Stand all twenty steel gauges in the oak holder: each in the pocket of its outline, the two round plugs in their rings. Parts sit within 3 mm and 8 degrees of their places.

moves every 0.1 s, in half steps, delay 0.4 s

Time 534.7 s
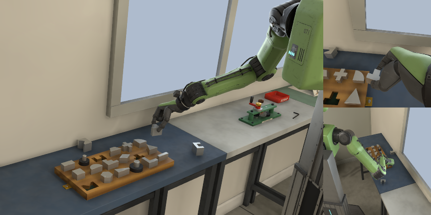C522 R515672623465589472447505584014t515527624i515569625m507544563r490542556e612602637

hold
hold
R502500499
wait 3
B500500505
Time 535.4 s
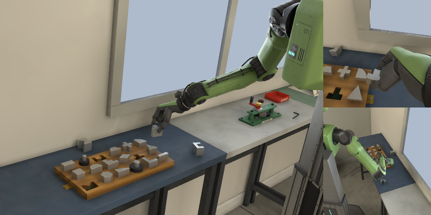C522 R515672622465589472445505583014t515527624i515569625m507544563r490542556e612602636

B500500519
R500498496 B500500538
R497498495500498500500 B500500552
B500500556
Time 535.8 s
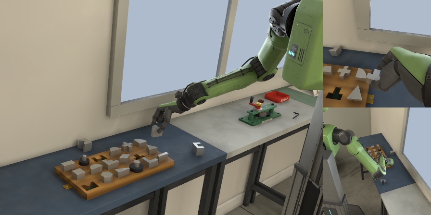C522 R515673622465589471445505583014t515527624i515569625m507544563r490542556e612602636

B500500550
B500500536
B500500516
R505498505
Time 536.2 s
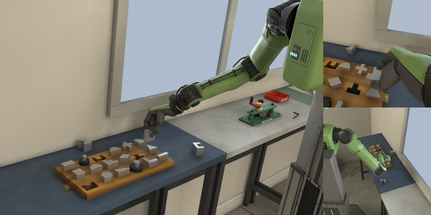C522 R505673604470589467433505574014t515527624i515569625m507544563r490542556e599602632

hold
hold
R499498498
hold
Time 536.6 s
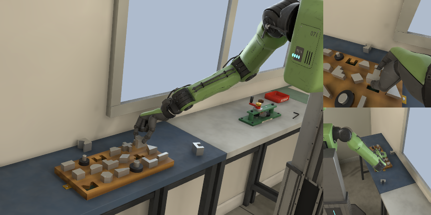C522 R501673596472589465429505570014t515527624i515569625m507544563r490542556e593602630

hold
hold
R499510496
R498526492498502499500
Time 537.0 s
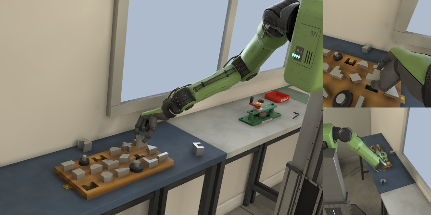C522 R501673596472589465429505570014t515527624i515569625m507544563r490542556e593602630

R498536492497502497500
R498538494
R499534498499500498500
R500526500
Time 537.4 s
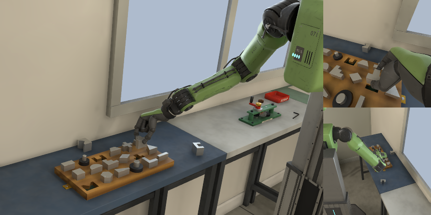C522 R501675596472589464429506570014t515527624i515569625m507544563r490542556e593605627

R500520500499502498500
R500516500
R500508500500500500500
hold
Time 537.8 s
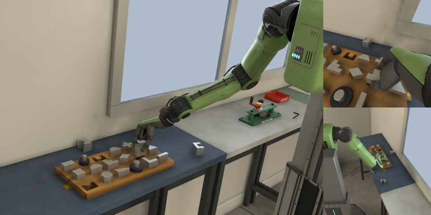C522 R500683595474589464429508570014t515527624i515569625m507544563r490542556e593609622

hold
R502504499
R502508499
R501510498
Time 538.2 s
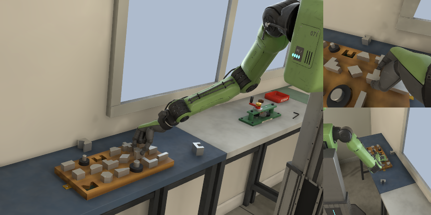C522 R500685595474589463430509571014t515527624i515569625m507544563r490542556e593610621

R502508499500500500500
R502504499
hold
hold
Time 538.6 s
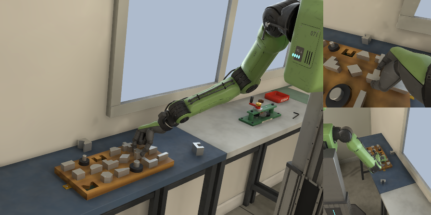C522 R500687595474589463430509571014t515527624i515569625m507544563r490542556e593611620

R500500500t501509498i502491498
Rt501500500i500499500
Rt500498500i500501500
Rt500498500i499503500
hold
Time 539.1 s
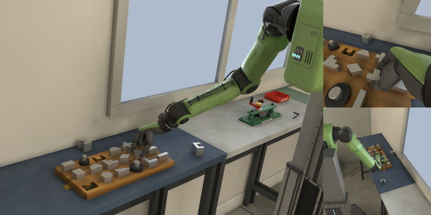C522 R500688595475589463430509571014t515527624i515569625m507544563r490542556e593612619

hold
Ri500499500
hold
hold
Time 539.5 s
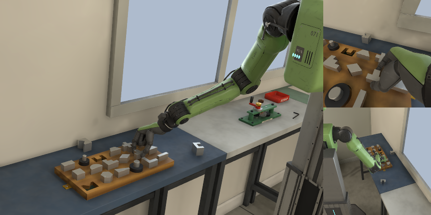C522 R500688595474589463430509571019t515524624i515571625m507544563r490542556e593612619

hold
R500490500
R502472499501500502500
R509454504502502501500
R521442511506504498500t500499500m500500501r500500501
R543450524511508493500t500498500i500501500m500499505r500499505
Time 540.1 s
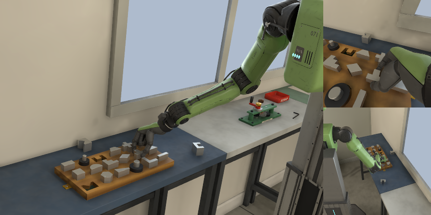C522 R500687595474589463430509571019t514524624i515571625m507544563r490542556e593611620

R570474538513514486500m500499506r500498506
R587496548515518479500m500500506r500498506
R594506550517520479500m500500506r500499505
R594506550517520479500m500500502r500500504
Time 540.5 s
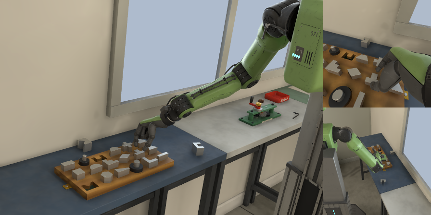C522 R503677597474591466431507572019t514523624i515571625m507544563r490542557e595604629

R596506549517520479500m500500502
R596506549518518481500m500500502
R595506548516518481500
R595504546516518481500m500500502
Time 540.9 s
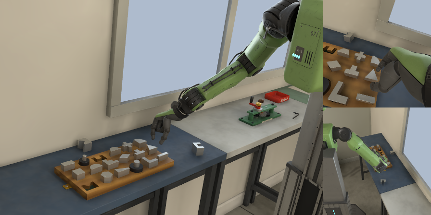C522 R522676608483597480443507582020t514522624i515572625m507543571r490540564e600595636

R595502546518518481500
R593502546518518481500
R590502543516518483500
R575500534513516486500
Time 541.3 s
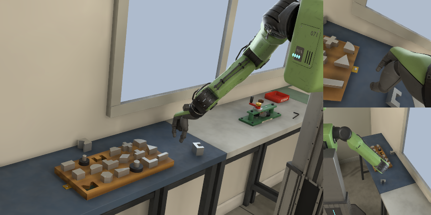C522 R540677618494599492454504589020t514522624i515572625m507543573r490540566e604591639

R554498525510510489500
R533500516507506494500
R514500507
hold
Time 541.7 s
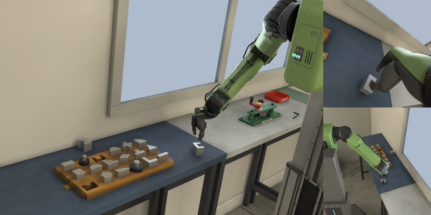C522 R562677629507600505467497595020t514522624i515572625m507543573r490540566e612586642

hold
hold
hold
B500500501
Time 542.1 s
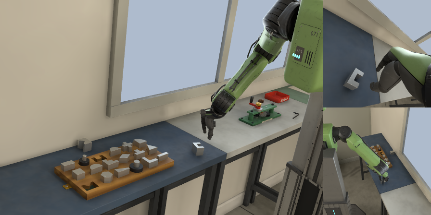C522 R568677632511599509471495596020t514522624i515572625m507543573r490540566e614585642

B500500509
B500500519
R500500498 B500500524
B500500516
hold
R502500500500500500500
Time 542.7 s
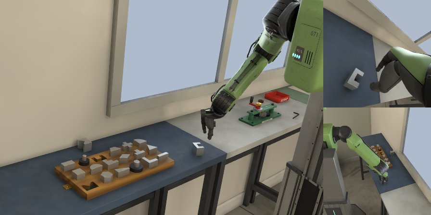C522 R567677631511599509470495595020t514522624i515572625m507543573r490540566e611585641

hold
hold
R500500500
hold
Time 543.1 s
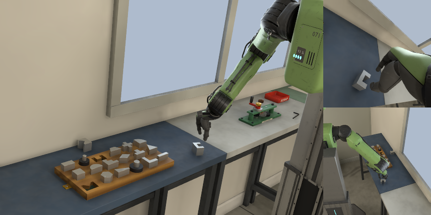C522 R563677628511599509466495594020t514522624i515572625m507543573r490540566e608585640

R500500500
hold
hold
Rt500493500i500507500
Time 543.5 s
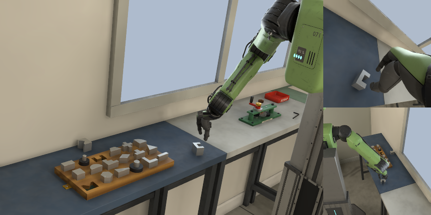C522 R563677628511599509466495594020t514522624i515572625m507543573r490540566e608585640

Rt500489500i500511500
Rt501490500
hold
hold
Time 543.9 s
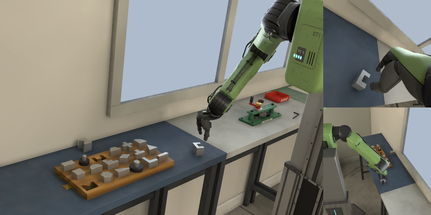C522 R563677628511599509466495594021t514522624i515572625m507543573r490540566e608585640

Rt500499500
R498504498
R493512497
R487524497500502498500
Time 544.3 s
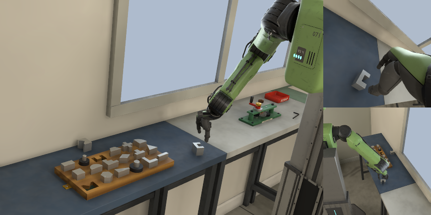C522 R563677628511599509466495594037t515511624i515583625m507543574r490540566e608585640

R482534493497502496500
R485538495497500496500
R489536498495500497500
R496532499495500497500
R500524500
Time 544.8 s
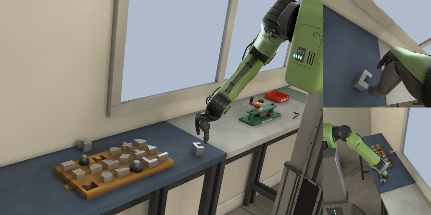C522 R561681628512599509467496594037t515510624i515583625m507543574r490540566e609590637

R500514500498500498500
R500506500
hold
hold
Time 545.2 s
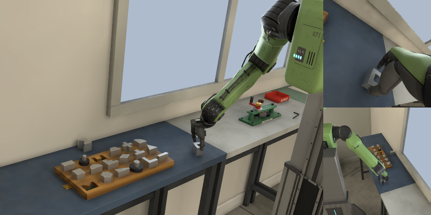C522 R559688627514599506467499594037t515510624i515583625m507543574r490540566e609595634

Rt500503500i500497500
Rt500505500i500495500
Rt500505500i500495500
Rt500504500i500495500
Rt500504500i500495500
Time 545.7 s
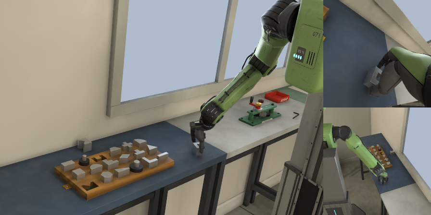C522 R560690627515599505467500594037t515511624i515582625m507543574r490540566e610596633

Ri500495500
Rt500504500i501495500
Rt501511498i502489498m500500498r500500497
Rt501519497i502482496m500500497
Rm500500497r500500497
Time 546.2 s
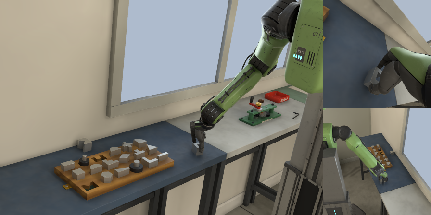C522 R560690627515599505467500594029t515516624i514576625m507543574r490540566e610596633

Rt502520496i502481496m500500497r500500497
Rm500500497
Rm500500497r500500497
hold
Rm500500497r500501497
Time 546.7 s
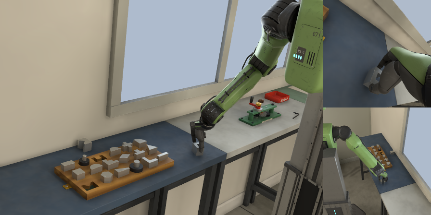C522 R560690627515599505467500594027t515517624i515575625m507543571r490540563e610596633

R500490500
R500480500502500502500
R502464498505500503500m500501498r500501498
R501448496505498505500
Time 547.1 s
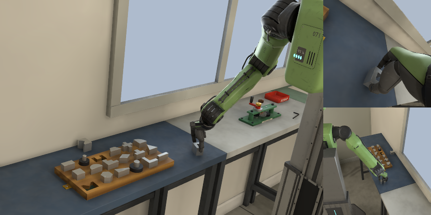C522 R560690627515599505467500594027t515517624i515575625m507543567r490540559e610596633

R503440495507498505500
R504442497507498505500t500519497m500501498r500501499
R502454498505500505500
R502466498503500504500
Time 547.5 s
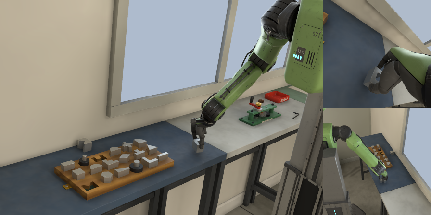C522 R560684627513599507467498594027t516517624i515575625m507544565r490542557e609594635

R502480498502500502500
hold
hold
hold
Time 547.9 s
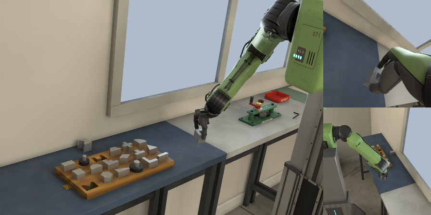C522 R560674627509599511466492594028t515517625i515575625m507545562r490543556e606586640

hold
B500500502
B500500510
B500500523
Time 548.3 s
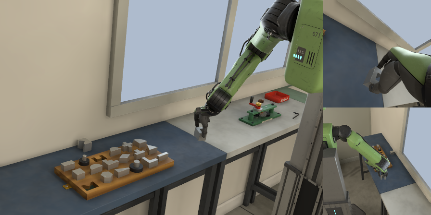C522 R560672627509599512466491594028t515517625i515575625m507545562r490543555e606584641

Rt502520496 B500500538
R497498496 B500500550
B500500560
B500500568
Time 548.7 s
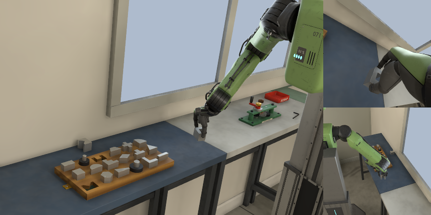C522 R557672625508599513463491592028t515517625i515575625m507545562r490543555e603584640

B500500574
B500500576
B500500577
B500500574
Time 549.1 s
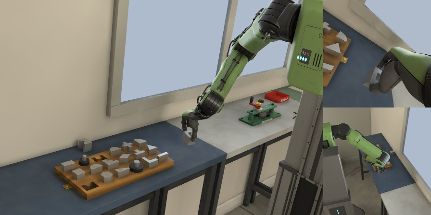C522 R543672610506599514448491585028t515517625i515575625m507545562r490543555e586584633

B500500569
B500500561
B500500552
B500500541
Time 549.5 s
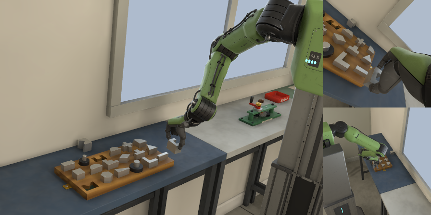C522 R530672587503599515430491571028t515517625i515575625m507545562r490543555e566584620

B500500527
B500500513
R503498503
hold
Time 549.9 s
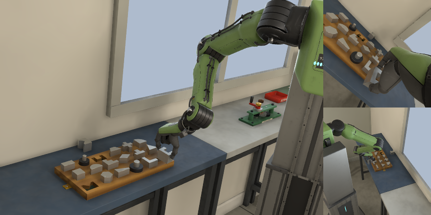C522 R523672570501599515420491559028t515517625i515575625m507545562r490543555e554584608

hold
hold
hold
R490496498500494500500
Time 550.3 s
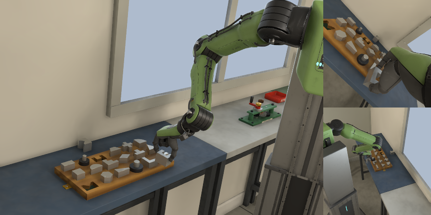C522 R523672568500599515418491557028t515517625i515575625m507545562r490543555e552584606

R475496498500486500500
R458496497500478500500
R443498495500472500500
R433498493500468500500
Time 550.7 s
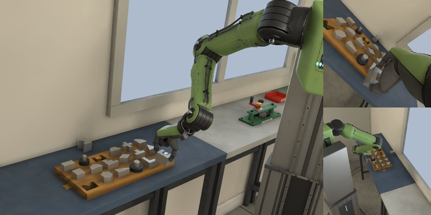C522 R522672568500599515418491556028t515517625i515575625m507545562r490543555e551583606

R427498493500464500500
R423498491499464497500
R423498493499464497500
R421496492502464496500
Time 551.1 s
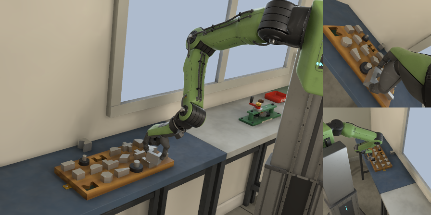C522 R511672567497599515408491539028t515517625i515575625m507545562r490543555e542576604

R421496492502464494500
R423498493501464492500
R424498496501464492500
R428498500500464489500
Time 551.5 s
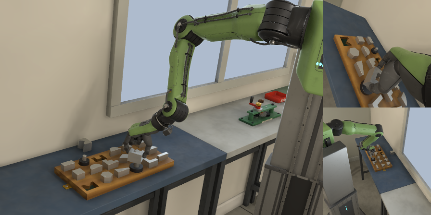C522 R494672566495599514401494513028t515517625i515575625m507545562r490543555e530566598

R432498506498466488500
R442498512498466488500
R453496519498466488500
R462492523496466489500
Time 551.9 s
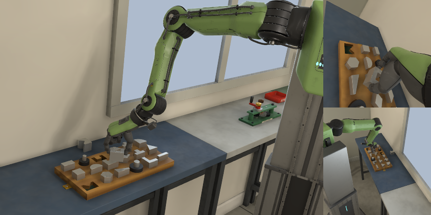C522 R478672565499599514401501486028t515517625i515575625m507545562r490543555e522559590

R468488528493466491500
R477486534493464491500
R482480536492464492500
R488476534492468492500
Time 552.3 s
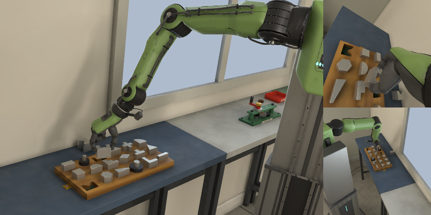C522 R467672569504599513408509462028t515517625i515575625m507545562r490543555e521559589

R493474532492470494500
R498478525494476498500
R501482518496484498500
R502488510
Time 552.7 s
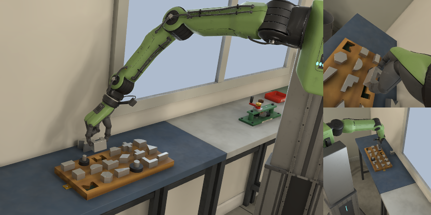C522 R463668576508599509422512439028t515517625i515575625m507545562r490543555e523561591

R501494503498498499500
hold
hold
hold
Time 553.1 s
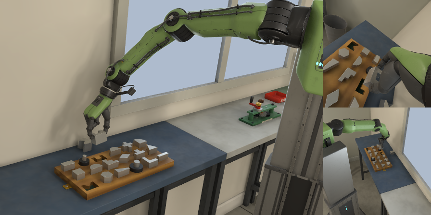C522 R462665581509599507430511429028t515517625i515575625m507545562r490543555e523562591

hold
hold
R501496498
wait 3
R500502500
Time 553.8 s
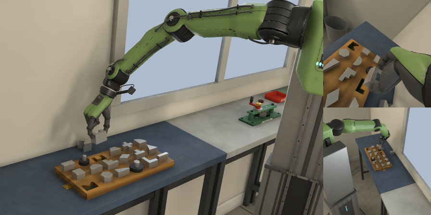C522 R462665581509599507430511429028t515517625i515575625m507545562r490543555e523563591

R500514500e498516499
R501528498e498530499
R501532498e498534499
R500522500e498524499
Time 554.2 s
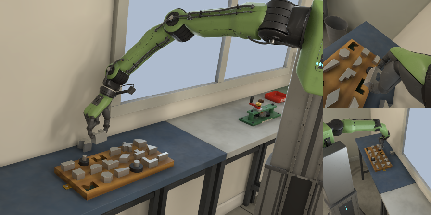C522 R462665580509599507430511429028t515517625i515575625m507545562r490543555e523563591

R500508500e498512499
hold
hold
hold
